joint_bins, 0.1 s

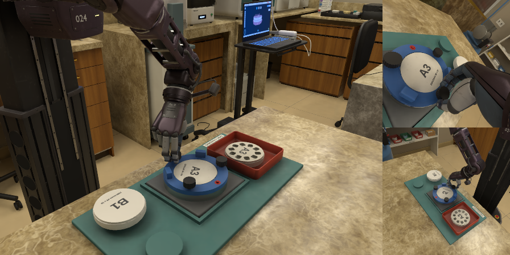R joints 93 18 -135 101 77 -82 171, 441 -153 65, 0 1 -100, 9 -100 -1, 22, tips 9 21 104, 20 56 105, 5 55 105, -9 36 47, -18 35 43. Torso joints 778. Base. Camera 699 -678 427, -34 82 -45, 92 39 0

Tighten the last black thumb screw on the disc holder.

128 128 128 128 128 128 128 109 129 127 128 128 128 128 128 130 128 128 128 130 128 128 130 128 128 128 128
